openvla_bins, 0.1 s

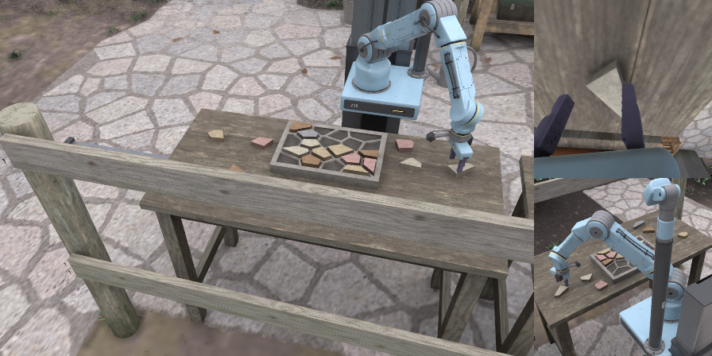R 650 -74 1657, 5 72 70, -8 -69 72, 58. Base. Camera 1184, -6 -72 -69

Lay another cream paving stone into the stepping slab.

128 128 128 128 128 128 205 128 128 128
